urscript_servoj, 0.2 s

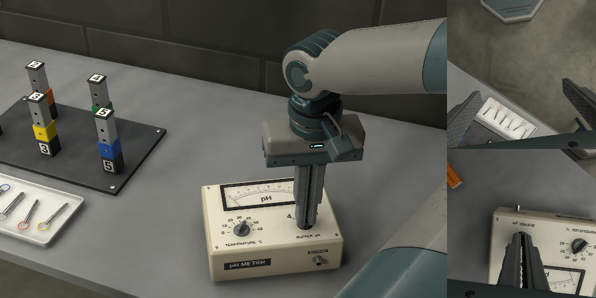R joints -26 115 7 108 107 -64 39, 485 -542 91, 1 0 -100, 29 96 0, 4. L joints 109 12 -69 90 -69 113 -94, 522 -9 368, 0 0 -100, 0 100 0, 128. Torso joints 639. Camera -50 -209 726, 72 -28 -63, -38 -92 -3
servoj([-0.4521, 2.0152, 0.1292, 1.8840, 1.8667, -1.1159, 0.6769]) # right
rq_move(247) # right
servoj([1.9068, 0.2021, -1.2087, 1.5747, -1.2112, 1.9769, -1.6330]) # left
rq_move(0) # left
set_torso([0.639])

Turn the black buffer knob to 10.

servoj([-0.4468, 2.0370, 0.1004, 1.8813, 1.8860, -1.0895, 0.9347]) # right
rq_move(255) # right
servoj([1.9070, 0.2010, -1.2089, 1.5738, -1.2115, 1.9770, -1.6333]) # left
